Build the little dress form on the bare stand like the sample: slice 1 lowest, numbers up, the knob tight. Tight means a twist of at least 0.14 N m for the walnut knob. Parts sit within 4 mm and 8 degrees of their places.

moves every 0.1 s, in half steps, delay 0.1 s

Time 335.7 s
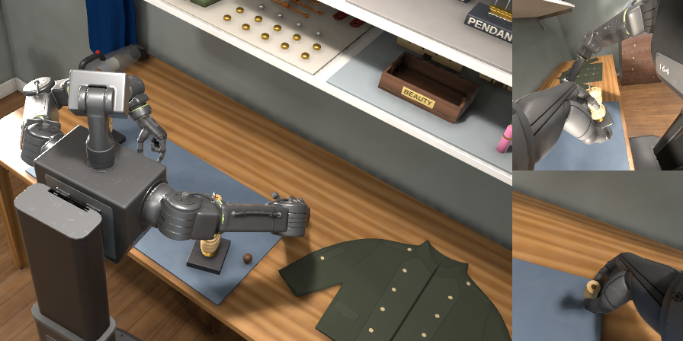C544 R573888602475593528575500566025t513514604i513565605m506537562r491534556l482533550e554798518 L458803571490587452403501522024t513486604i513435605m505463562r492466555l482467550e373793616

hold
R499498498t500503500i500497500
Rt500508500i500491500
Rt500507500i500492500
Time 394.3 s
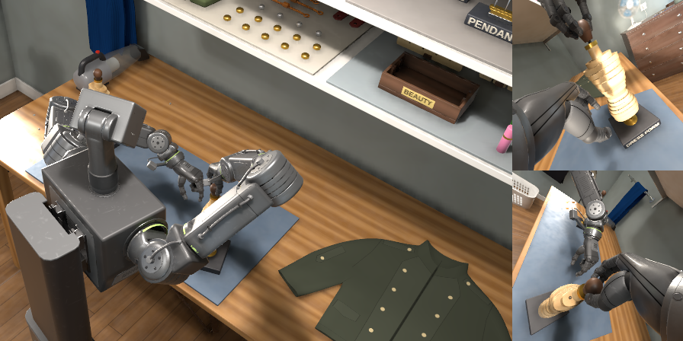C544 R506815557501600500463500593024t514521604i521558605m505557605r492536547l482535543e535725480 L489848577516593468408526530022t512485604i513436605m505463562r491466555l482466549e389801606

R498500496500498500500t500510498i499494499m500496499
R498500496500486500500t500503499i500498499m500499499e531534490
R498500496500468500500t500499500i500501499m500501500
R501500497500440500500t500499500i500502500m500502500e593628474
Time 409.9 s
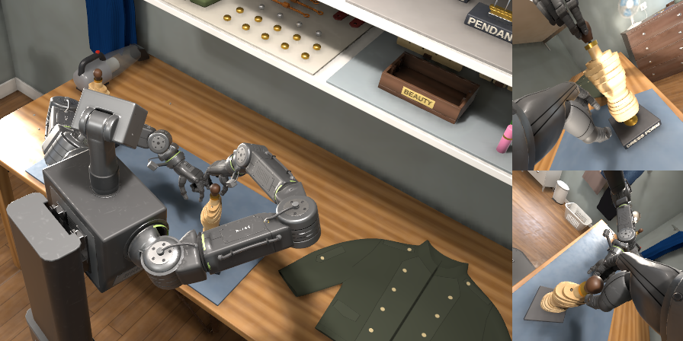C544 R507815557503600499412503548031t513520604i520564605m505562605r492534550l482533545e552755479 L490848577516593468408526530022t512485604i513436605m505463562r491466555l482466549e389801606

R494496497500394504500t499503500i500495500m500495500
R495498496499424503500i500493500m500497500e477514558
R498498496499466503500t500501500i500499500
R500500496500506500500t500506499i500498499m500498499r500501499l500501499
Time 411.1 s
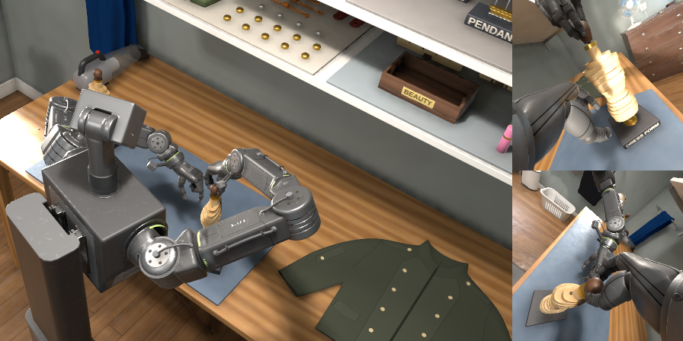C544 R506815557502600499439502579024t513523604i520559605m506559605r492534551l482533545e549746477 L490848577516593468408526530022t512485604i513436605m505463562r491466555l482466549e389801606

R501496497502546504500
R501498497501524502500
R501498497t500512497r499501499l500501499
hold
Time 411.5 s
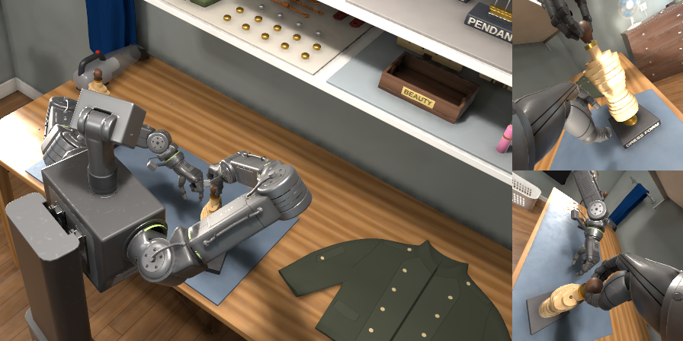C544 R506815557500600500462500592024t514522604i520559605m506558605r492534549l482534544e541732478 L490848577516593468408526530022t512485604i513436605m505463562r491466555l482466549e389801606

hold
Rm499494498r500501499l500501499
R501498497500498500500t500509498i499495499m499496499
R499498498500486500500t500503500i500498500m500499500l500499500
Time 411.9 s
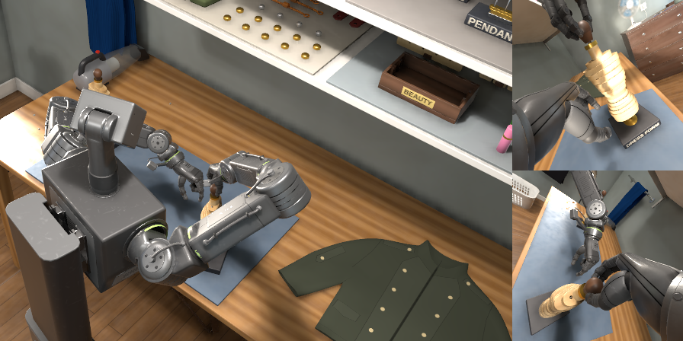C544 R506815557500600500463500593024t513522604i520559605m505558605r492535548l482535543e540731478 L490848577516593468408526530022t512485604i513436605m505463562r491466555l482466549e389801606

R499498498500468500500t500499500i500501500m501501500r500499501l500499501
R501500497500440500500t500499500i500501500m501501500
R500500496500410500500t500499500i500502500m500502500e567638498
R502500495500384500500t500498500i500503500m500503500
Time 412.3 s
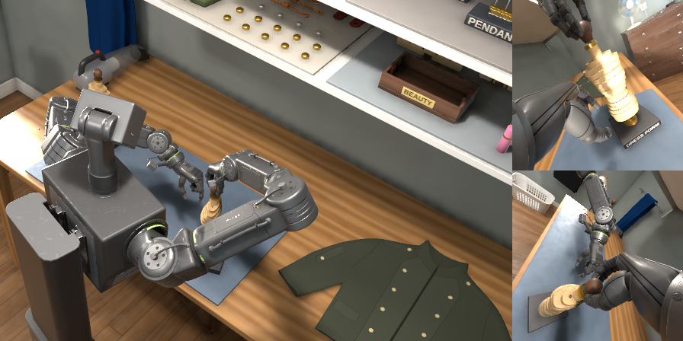C544 R506815557501600500446501584027t514520605i520560605m506560605r492534548l481534543e546739477 L490848577516593468408526530022t512485604i513436605m505463562r491466555l482466549e389801606

R500500496501366502500i500503500m500503500e525624550
R498498496499362503500
R496498497500370504500t499504500i500496500m500496500r500500507l501499507
R495496498500394504500i500495500m500495500e478542576
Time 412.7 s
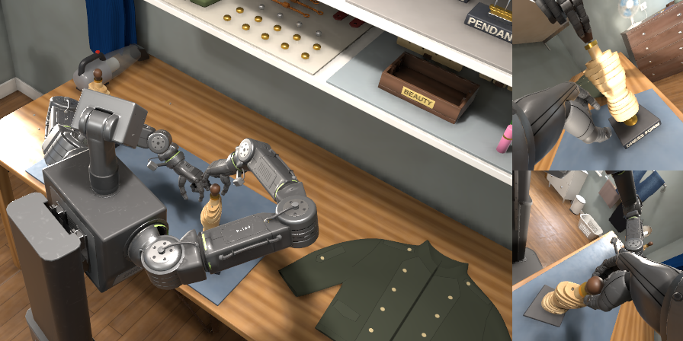C544 R507815557502600500405502532032t514518605i520563605m506563605r492534549l482534544e552758481 L490848577516593468408526530022t512485604i513436605m505463562r491466555l482466549e389801606

R496498497499424503500i500495500m500499500e477514558
R498498496500466500500t500502499i499499499m500498499l500500501
R500498496500506500500t500508498i499498499m500497498r500500499l500500499
R500498496502550499500t500510497i499497499m499495498r500500497l500500498e511480466
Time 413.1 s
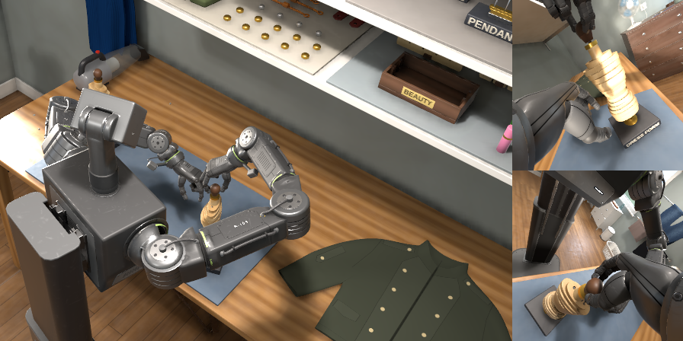C544 R506815557500600500400500494026t513521605i520560605m506560605r492534555l482533550e549763491 L490848577516593468408526530022t512485604i513436605m505463562r491466555l482466549e389801606

R500498496502586499500
R500498496502616499500i500496500r500500498l501500498e516446425
R500498496503634501500r500500498l501500498
R498498496503636501500t501510498i499495499m500495499r500500498e480386443
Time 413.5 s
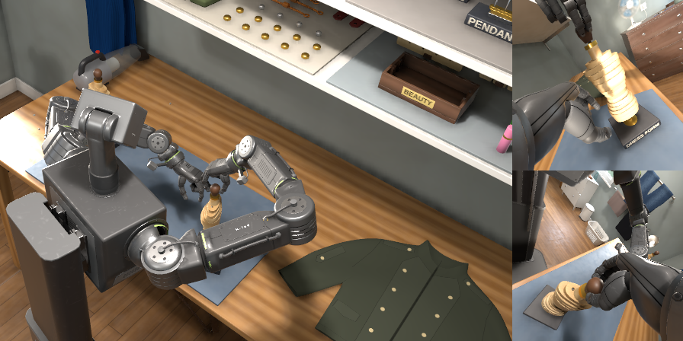C544 R506815557502600500407502537024t513523604i520560605m505560605r492534552l482533548e551759484 L490848577516593468408526530022t512485604i513436605m505463562r491466555l482466549e389801606

R499498498504628503500t501511497i499494498r500500498l500500498
R499496498504604503500m500494498r500500498l500500498
R499496498503574505500t500509498i499495499m500496499e431384508
R499496498502532504500t500503499i500499500m500499500r500500501l500500501
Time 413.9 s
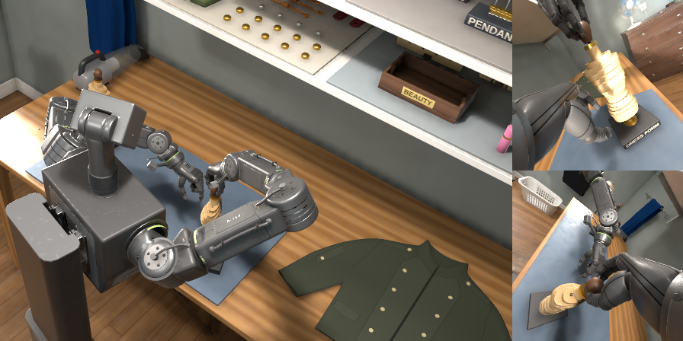C544 R506816557502600500449501586024t513523604i520559605m505559605r492534550l482533545e546740477 L490848577516593468408526530022t512485604i513436605m505463562r491466555l482466549e389801606

R499498498501492502500t499500500i500501500m500501500
R501498497500448500500t500499500i500502500m500502500
R503498496500414500500t500499500i500503500m500503500
R503498496498384501500m500503500e556650519
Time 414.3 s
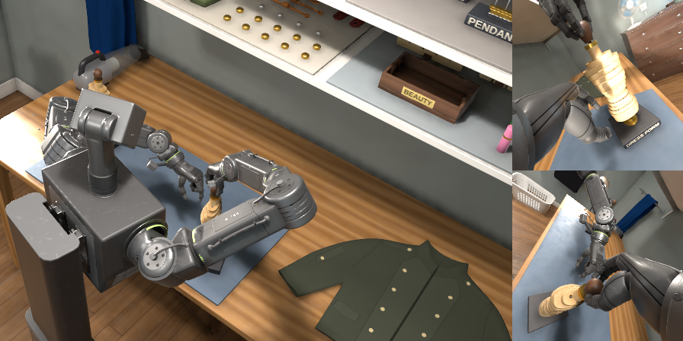C544 R506815557502600500446501584028t513520605i520561605m505560605r492534551l482533547e545738477 L490848577516593468408526530022t512485604i513436605m505463562r491466555l482466549e389801606

R500500496499366503500m500501500
R498498496499362503500t500498500r500500501l500500501e503596572
R496498497500370504500t500502500i499500500m500498500r500500504l500500504
R496496497500394504500t500503500m500496500
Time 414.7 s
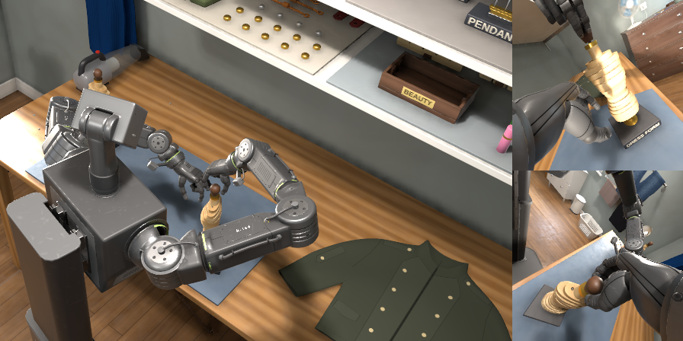C544 R507815557502600500405502532030t513519604i520563605m505562605r492534552l482533547e552758482 L490848577516593468408526530022t512485604i513436605m505463562r491466555l482466549e389801606

R495496496500422504500
R497498495499466503500t499500500m501500500
R500498496498506501500t500505499i500498500m500499500l500500499e500498500
R500500496500552500500t500507498i500497500m500498499r500500497l500500498e513484466
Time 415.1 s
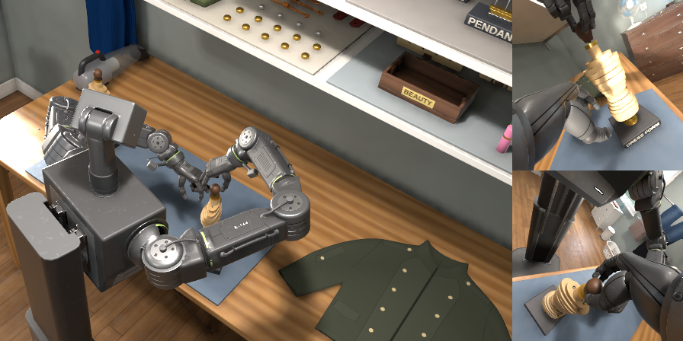C544 R506815557500600500400500494028t513521605i520563605m505560605r492534555l482533550e549764491 L490848577516593468408526530022t512485604i513436605m505463562r491466555l482466549e389801606

R500500496500586500500t500505499i500498500m500498499
R500498496502616499500t500505499i500498500m500497499l501500498e518450424
R499498494503632501500t502506499i500497500m500496499r500500498l501500498
R497496495503636501500t502507498i500496499r500500498e485390440
